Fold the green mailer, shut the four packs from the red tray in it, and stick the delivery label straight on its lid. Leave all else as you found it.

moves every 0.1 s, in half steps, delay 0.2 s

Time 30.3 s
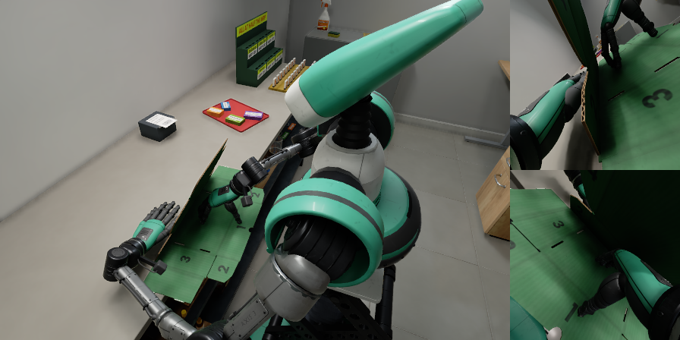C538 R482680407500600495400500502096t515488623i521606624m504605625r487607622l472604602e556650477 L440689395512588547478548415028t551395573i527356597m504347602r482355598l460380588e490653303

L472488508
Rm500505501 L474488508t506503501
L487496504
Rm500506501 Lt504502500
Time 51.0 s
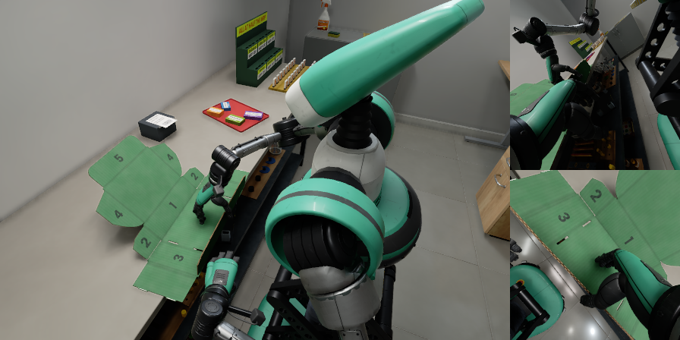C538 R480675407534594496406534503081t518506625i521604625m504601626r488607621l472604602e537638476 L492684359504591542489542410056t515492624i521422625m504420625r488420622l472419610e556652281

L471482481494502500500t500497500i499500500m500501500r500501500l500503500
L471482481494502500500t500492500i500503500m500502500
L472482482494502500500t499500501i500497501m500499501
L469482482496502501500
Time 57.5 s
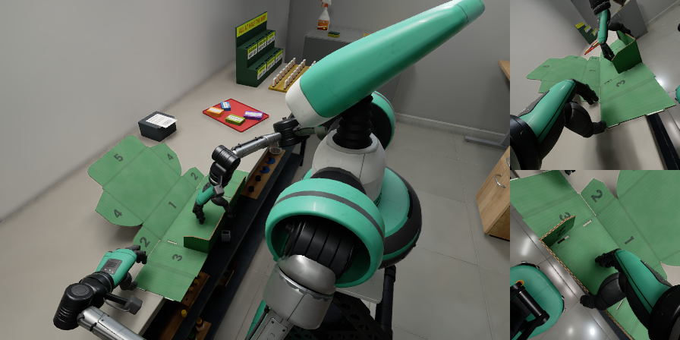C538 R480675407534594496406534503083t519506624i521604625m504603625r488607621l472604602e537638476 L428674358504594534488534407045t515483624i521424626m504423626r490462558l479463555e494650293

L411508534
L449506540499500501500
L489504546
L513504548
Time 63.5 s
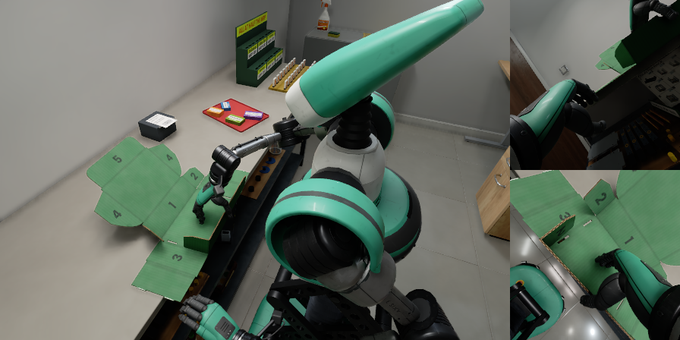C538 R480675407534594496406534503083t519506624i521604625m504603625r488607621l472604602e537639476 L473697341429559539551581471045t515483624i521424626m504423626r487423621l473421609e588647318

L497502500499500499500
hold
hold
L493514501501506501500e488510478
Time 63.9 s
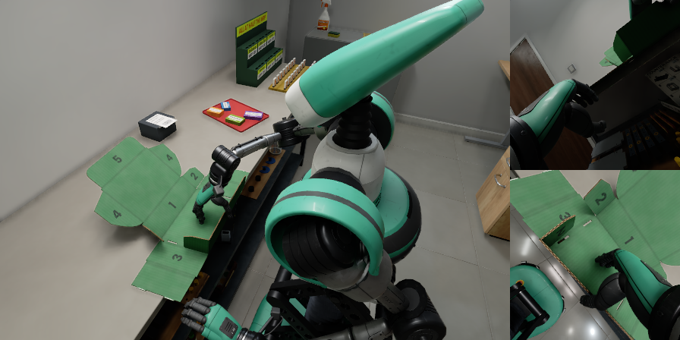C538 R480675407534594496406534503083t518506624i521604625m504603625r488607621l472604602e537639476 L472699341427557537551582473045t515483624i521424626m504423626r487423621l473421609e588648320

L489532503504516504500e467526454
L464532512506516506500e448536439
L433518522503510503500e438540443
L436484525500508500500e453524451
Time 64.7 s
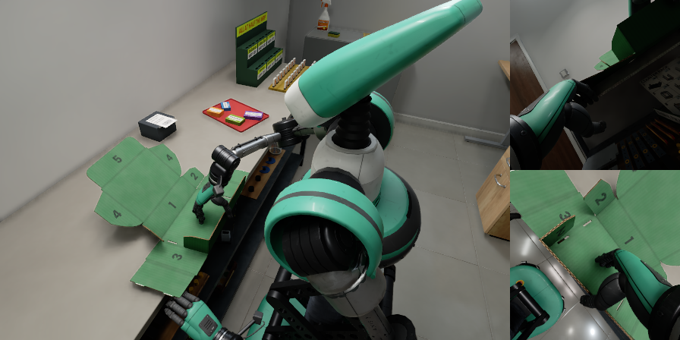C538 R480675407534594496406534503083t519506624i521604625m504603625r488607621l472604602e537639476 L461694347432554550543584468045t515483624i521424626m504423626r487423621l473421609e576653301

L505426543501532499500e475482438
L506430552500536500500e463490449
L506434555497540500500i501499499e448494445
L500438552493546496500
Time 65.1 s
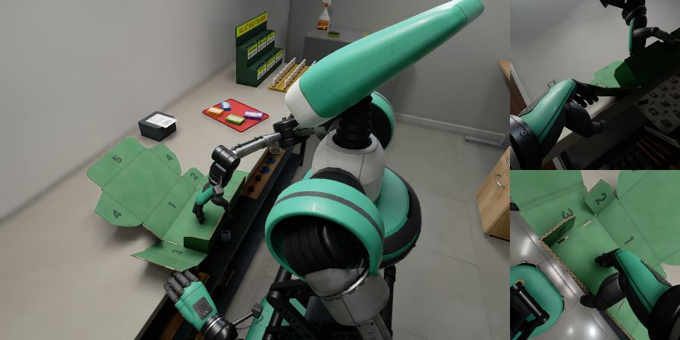C538 R480675407534594496406534503083t518506624i521604625m503603625r488607621l472604602e537638476 L463678355445554564535584460045t515483624i520424626m504423626r487423621l473421609e570649288

L493442545489552494500
L485448536482556492500i501497500
L479456531472554491500e328428415
L474462528466550491500i500496501e322410434
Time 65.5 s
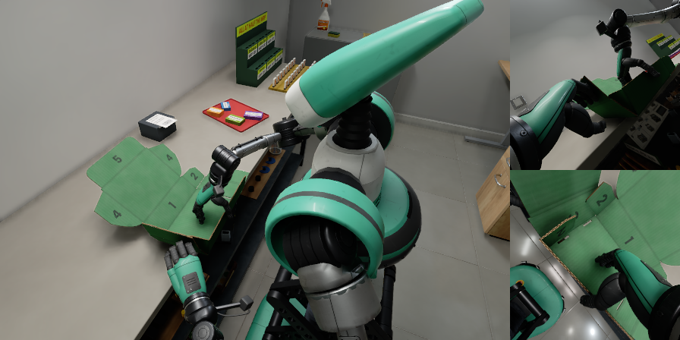C538 R480675407534594496406534503083t518506624i521604625m503603625r488607621l472604602e537639476 L464666365472561574521579443044t515483624i521425625m504423626r487423621l473421609e547644270

L472466526463548493500e330402463
L473476520466540496500e356408488
L476482515472530499500e392426506
L478488512476526501500e423458515
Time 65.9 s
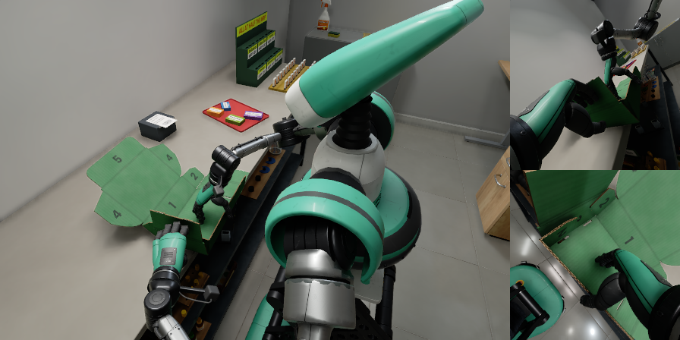C538 R480675407534594496406534503083t518506624i521604625m504603625r488607621l472604602e537639476 L460659370499578562501562422045t515483624i521423625m504423626r487423621l473421609e513625261

L480488511479522501500e447494523
L486492508487512501500
L491496505494504500500i500501500
L497500503i500502500m499499500
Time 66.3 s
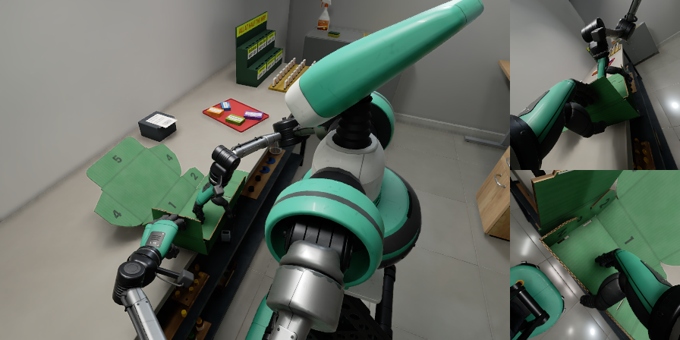C538 R480675407534594496406534503083t518506624i521604625m504602625r488607621l472604602e537638476 L457657371507586550489550414046t515483624i521421626m504424626r487423621l473421609e501620265

hold
L498498507499502501500
L498486524486506502500
L502476542474510505500
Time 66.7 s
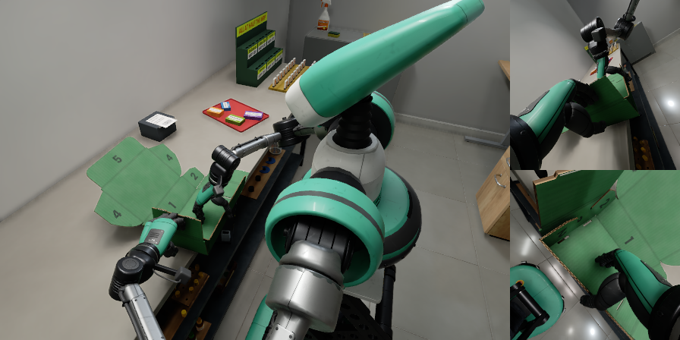C538 R480675407534594496406534503083t518506624i521604625m503603625r488607621l472604602e537638476 L457657372508587549488549414045t515483624i521423626m504424625r487423621l473421609e500621265

L503484552472510505500
L507504551474510505500
L505518543477508505500m501498500
L503528533479508506500
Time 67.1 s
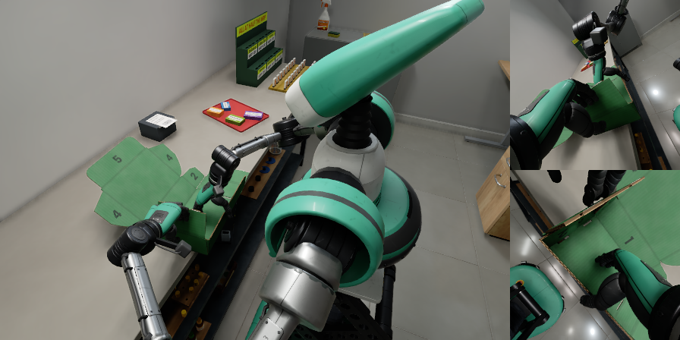C538 R480675407534594496406534503083t518506624i521604625m504603625r488607621l472604602e537638476 L458655380508595532481533407044t515483624i521425625m503424625r487423621l473421609e491626274

L501536521479508507500i500497500
L500536511482506504500
L497526503489502503500m500501500
hold
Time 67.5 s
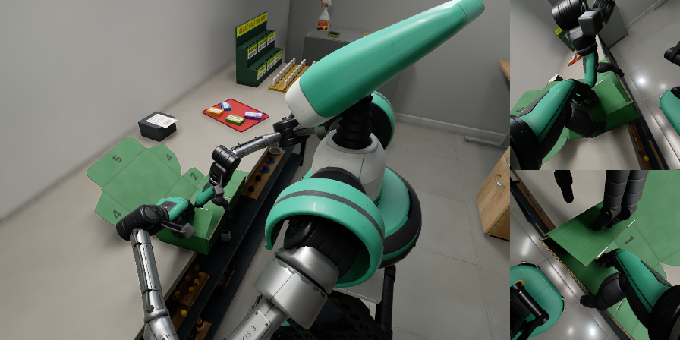C538 R480675407534594496406534503083t519506624i521604625m504603625r488607621l472604602e537638476 L459660384505598518475519405046t515483624i521421625m504422625r487423621l473421609e485630281

Li500502500
Lm499501500
R500516503t500501500m500510499 Li500502500
R500508503i500501500m500503500 Li500503500
R500498503t500499500m500501500r500501500
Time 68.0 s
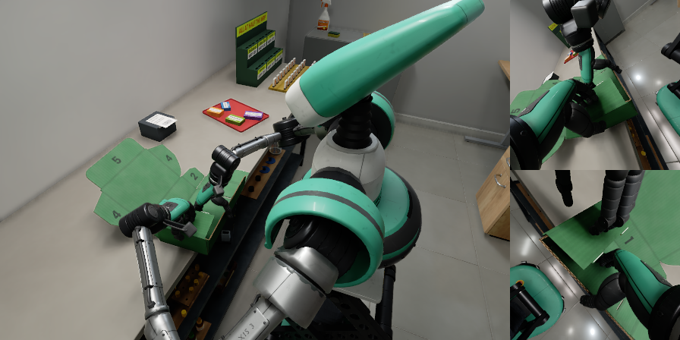C538 R480675407534594496406534503083t519506624i521604625m504603625r488607621l472604602e537638476 L459661384505599516475517405046t515483624i521421625m504423625r487423621l473421609e485631282

R499488501t500498500i500501499m500501500r500502500
R499472501t500497500i500501500m500502501 Li499503500
R497444500t500497499m500502500 L499504499
R493420504499498501500t498492500i500501500r500499500
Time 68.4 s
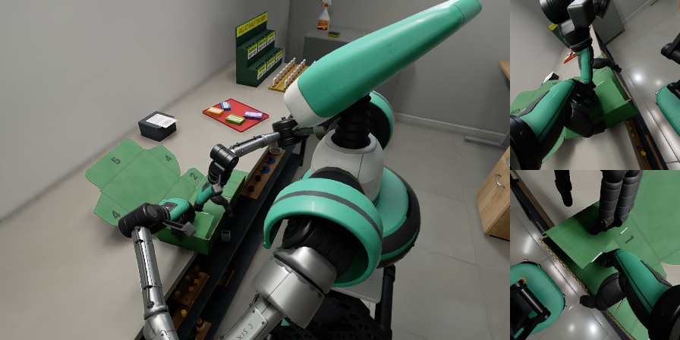C538 R480674407537593495407537503085t519505624i521605624m504604625r488608621l472604602e536638476 L459662384505599516475517405045t515483624i521422625m504424625r487423621l473421609e485631282

R473408518501498507500t498486500 Lm501499500
R451406533504498513500t497486499 Li500502500
R438406539504496516500
R434408541505496517500
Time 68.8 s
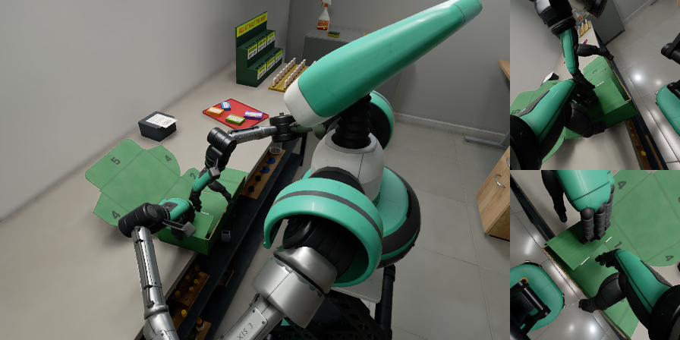C538 R476658410534594496406534502096t517493624i521606624m504606625r488608621l472604602e531631477 L459662384505599516475517405045t515483624i521423625m504423625r487423621l473421609e485631282

R425416543504496518500t499499500e479450507
R417428546504498518500e480454505 Li500502500
R407448550501498518500e482464498
R397462551501500518500e480474491
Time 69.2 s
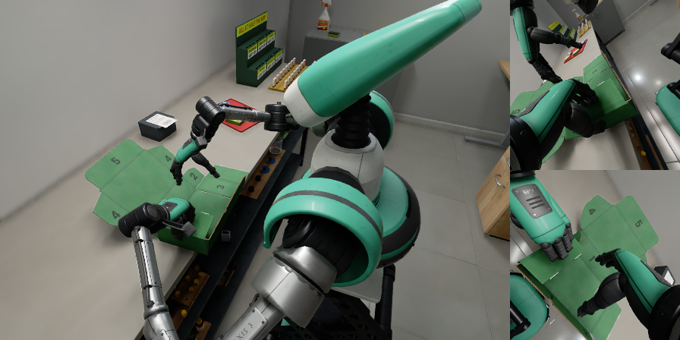C538 R461639419522598500402522500096t515487623i521606624m504606625r488607621l472604602e526621477 L459662384505599516475517405045t515483624i521423625m504423625r487423621l473421609e485631282

R391470551501500518500e479476487
R390474549501500518500e476476481
R388476551501500518500e474474475
R391476551501500518500r500499501e472476471
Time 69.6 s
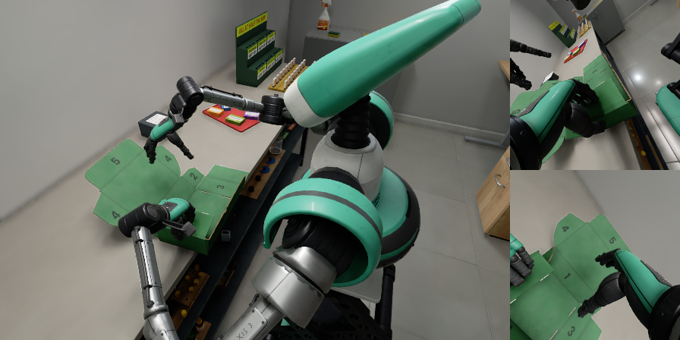C538 R439631429510600500400510500096t515487623i521606624m504606625r488607621l472604602e521615474 L459662385505599516475517405045t515483624i521424626m504423625r487423621l473421609e485631282

R400480545501500518500e472476471
R417482537501502516500
R451490521501502510500
R483498508
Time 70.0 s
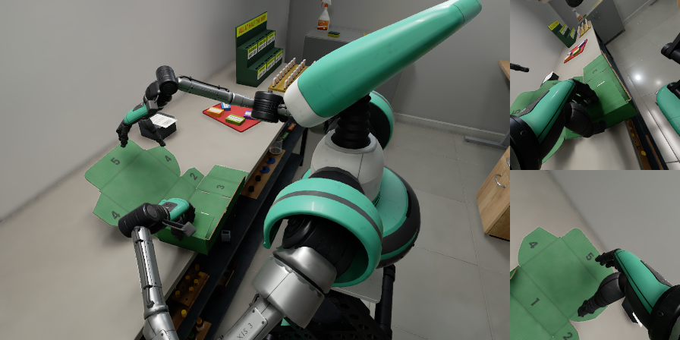C538 R417626438499600500400499499096t515488623i521606624m504606625r488607622l472604602e515609468 L459662385505599516475517405045t515483624i521424625m504423625r487423621l473421609e485631282

R499502501500500503500
hold
R493504501
R470514509 Li500501499
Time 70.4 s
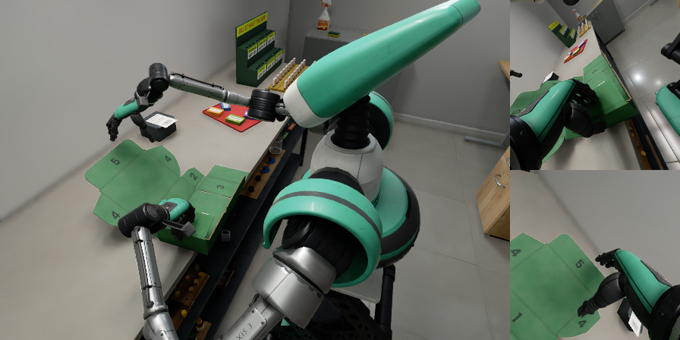C538 R413625440496600500400496500096t515487623i521606624m504606625r488607622l472604602e514609467 L459662385505599516475517405045t515483624i521424625m504423625r487423621l473421609e485631282

R446522516500500503500
R432530521
R437540521501498504500
R461564515 Li500499501m499500501
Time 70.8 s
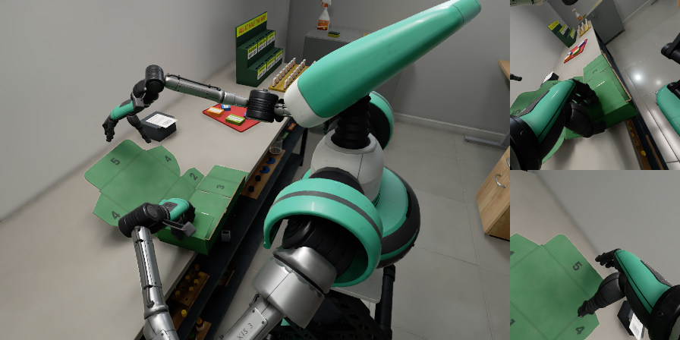C538 R406629442495600500400495500096t515487623i521606624m504606625r488607622l472604602e510606460 L459662385505599516475516405045t515483624i521424625m505423625r487423621l473421609e485631282

R491574505500500500500
R526530492499502493500
R551470482499502487500 Li500499500
R564438478500500483500
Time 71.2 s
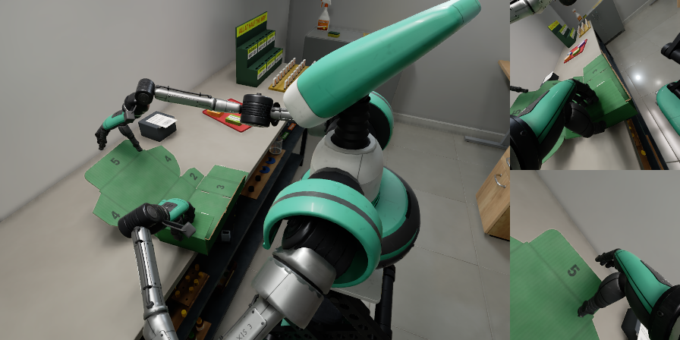C538 R400641444495600500400495499096t515487623i521606624m504606625r488607622l472604602e509610458 L459662384505599516475517405045t515483624i521424625m504423625r487423621l473421609e485631282

R567436478500500483500e512478530 Li500499500
R566438476500500486500
R569442476500500489500
R573448475
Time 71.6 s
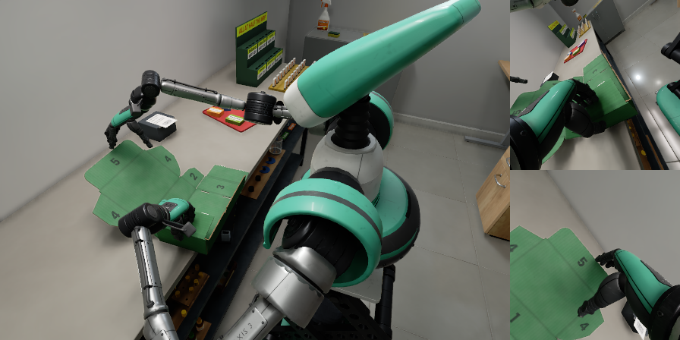C538 R413630440505600501400505500096t515487623i521606624m504606625r488607622l472604602e512607464 L459662384505599516475517405045t515483624i521423625m504423625r487423621l473421609e485631282

R577454474
R580462474499500501500
R581468475498500504500
R583476474498500504500
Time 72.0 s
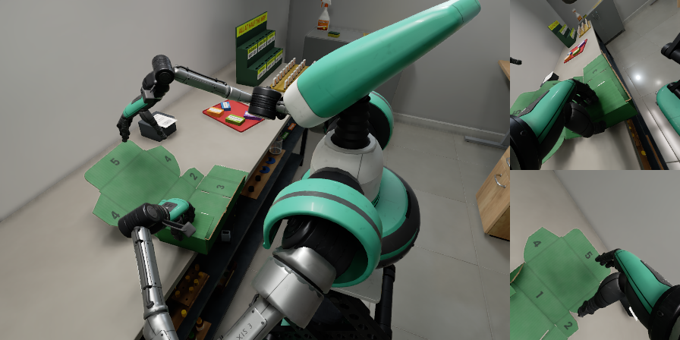C538 R428620435508600501400508500096t515487623i521606624m504606625r488607622l472604602e517608472 L459662384505599516475517405045t515483624i521423625m504423625r487423621l473421609e485631282

R584480473500500503500e530508532 Lm500501500
R586486471500500503500e529508530
R586490471500498503500e529510528
R584496473500498503500
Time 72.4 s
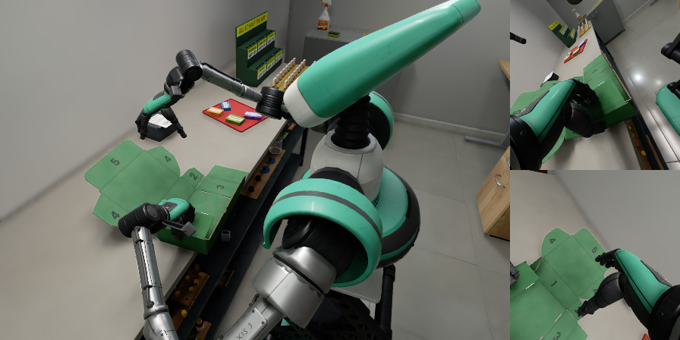C538 R445615430503600501400503500096t515487623i521606624m504606625r488607622l472604602e524611479 L459662384505599516475517405045t515483624i521423625m504423625r487423621l473421609e485631282

R573496475500500503500
R546500484
hold
Lm501500500
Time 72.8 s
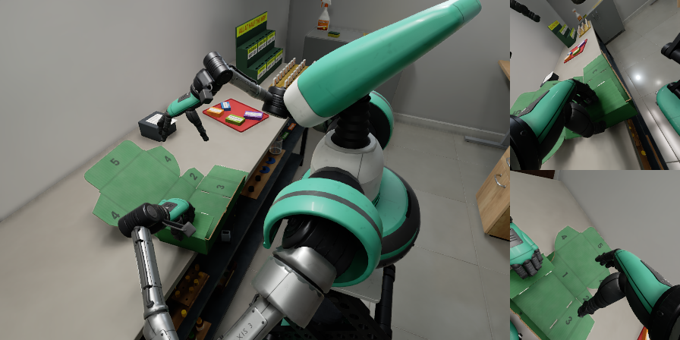C538 R461614425500600501400500500096t515487623i521606624m504606625r488606622l472604602e528613482 L459662384505599516475517405045t515483624i521423625m504423625r487423621l473421609e485631282

hold
hold
R494500503t500504501i500499500m500499500
R464506512499502501500t500510501i500495501m500495500r500495500l500497502
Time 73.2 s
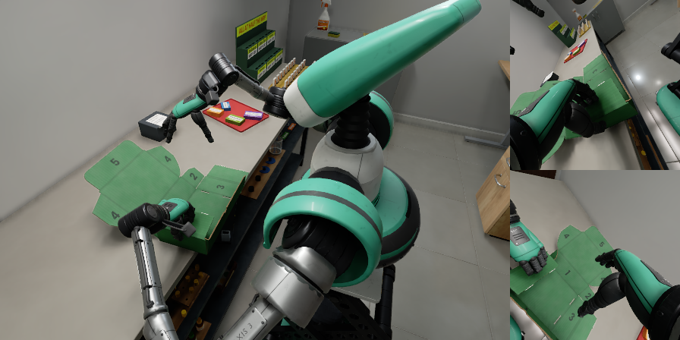C538 R461614425501600501400501500096t515487623i521606624m504606625r488607622l472604602e528613482 L459662384505599516475517405045t515483624i521423625m504423625r487423621l473421609e485631282

R429514524500504503500t500509501i500495501m500495500
R399520533500504503500i500493500m500495500l500497502
R386522537501504504500i500495500m500495500r500497499l500496502 Lm499500500
R380526539500506506500t500504501i500498501m500498501r500495500l500496502
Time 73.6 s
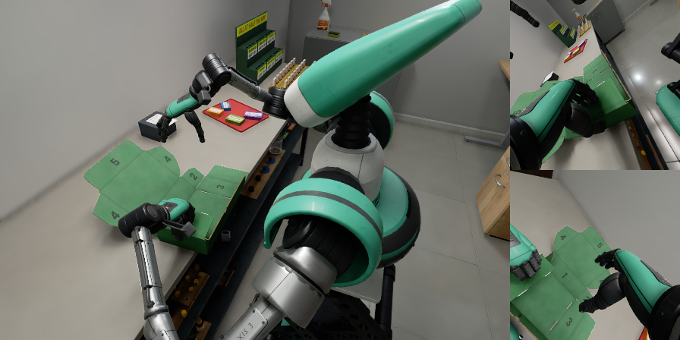C538 R452616428500600500400500501090t515497624i521601625m504601625r488602622l472602604e525613480 L459662384505599516475516405045t515483624i521423625m505423625r487423621l473421609e485631282

R380526539501506507500t499500500i500499500m500497500r500496500
R380524539501506507500t500499500i500499500
R384526538
R393532535500504506500t500499500
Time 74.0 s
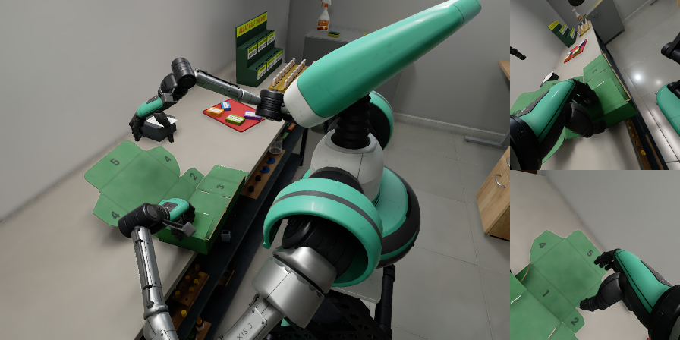C538 R427621435498600500400498505084t515499625i521596626m504598625r488597622l472598606e518611471 L459662384505599516475516405045t515483624i521423625m504423625r487423621l473421609e485631282

R403538531 Lm500499501
R414544529501502504500 Li500501500
R427548525
R454552516
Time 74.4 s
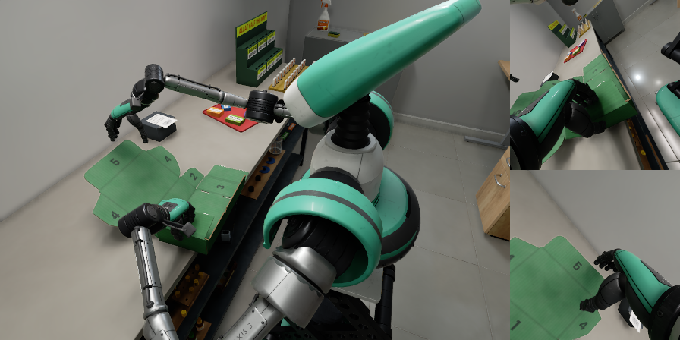C538 R406628442496600500400496507085t515497624i521596625m504597625r488597622l472598606e509606459 L459662384505599516475516405045t515483624i521423625m504423625r487423621l473421609e485631282

R480552508
R494552503
R500550500
R500532500
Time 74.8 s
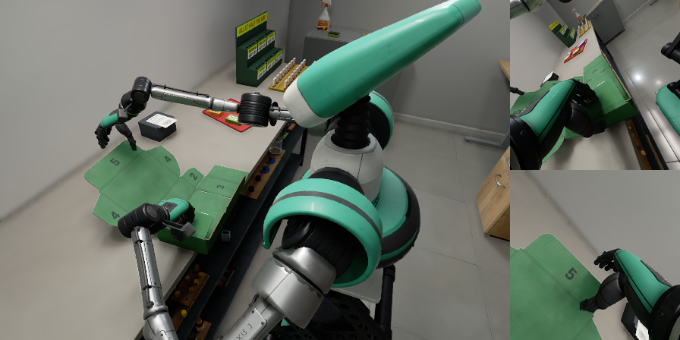C538 R398639445495600501400495507084t515497624i521596625m504597625r488597622l472598606e507607453 L459662384505599516475517405045t515483624i521424625m504423625r487423621l473421609e485631282

R500512500
hold
Lm501499500
R503500500t500503500i500497500m500497500r500498500
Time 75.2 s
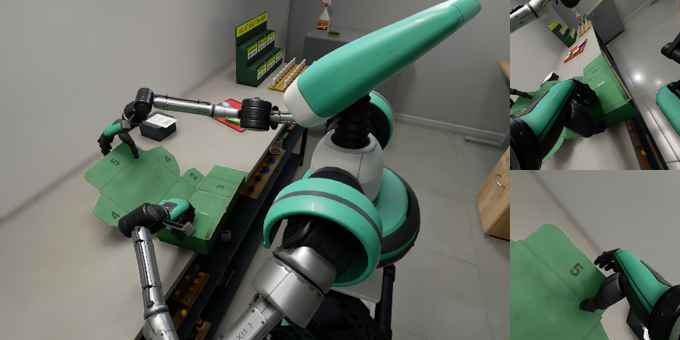C538 R398644445495600501400495507084t515497624i521596625m504597625r488597622l472598606e508610453 L459662384505599516475516405045t515483624i521424625m504423626r487423621l473421609e485631282

R511502495500500492500t500508500i500491500m500491500r500492500l501495502
R521504491499500484500t500512500i500489500m500488500r500489500l501492503 Li500499500
R529492487498500483500t500508500i500496500m500498500r500493500e500486506
R534476487499500484500t500500499i500499500m500499500r500500499l500494502
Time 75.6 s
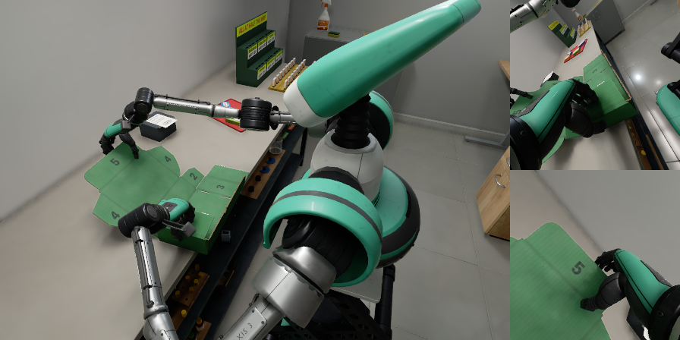C538 R400645444500600500400500507069t515504625i521588625m504589625r488590622l473593608e507609453 L459662384505599516475516405045t515483624i521424625m505423625r487423621l473421609e485631282

R539456485499500487500t500502500i500498500m500498500r500498500 Lm499500500
R543444484497500489500t500511500i500492500m500495500r500494500l500494500
R550436480499500490500t501524498i500486499m500492499r500493500 Lm499501500
R557432476499500490500t502527496i500485499m500493499
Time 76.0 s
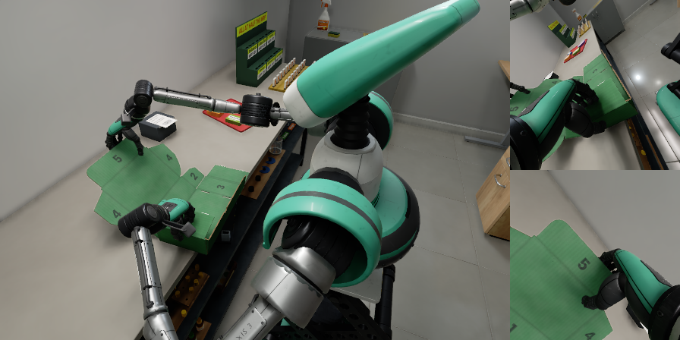C538 R408637441509600500401509507061t515510624i521585625m504586625r488586622l473586610e509607457 L459662385505599516475516405046t515483624i521423625m504422625r487423621l473421609e485631282

R569434474t500492500i500504500m500501500r500502500l500503500
R579438472
R586446471500500503500m500504501
R591454468500500506500
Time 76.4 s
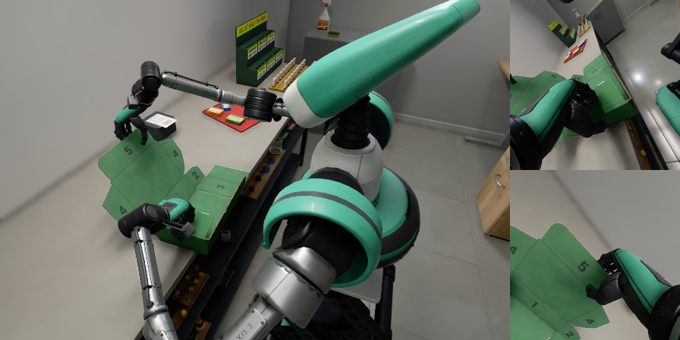C538 R422624436513599499401513508050t516517624i521581625m504583625r488584622l473586609e512606465 L459662384505599516475517405046t515483624i521423625m504423625r487423621l473421609e485631282

R596462467500500506500e536512546
R598472467501500507500
R593480467500500508500
R584490470500500508500 Lm500501501
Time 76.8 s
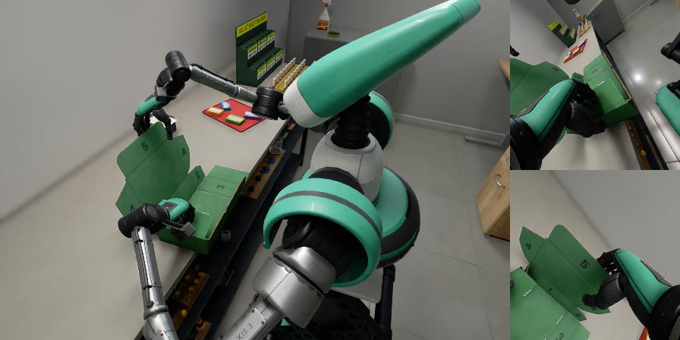C538 R441615430507600500401507508060t515510624i521585625m504584625r488585622l473587609e519609474 L459662384505599516475517405045t515483624i521423625m504423625r487423621l473421609e485631282

R567494478500498508500
R551498482500498506500i501499501e521502522
R529498489500500503500e512492516 Lm501501500
hold
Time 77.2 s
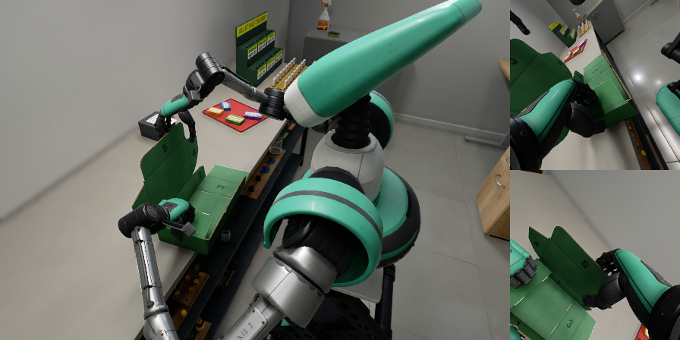C538 R456614425500600501400500507060t515510624i521585625m504584625r488585622l473587609e525612479 L459662384505599516475517405045t515483624i521423625m504423626r487423621l473421609e485631282

Ri500499500
R499500499
hold
hold
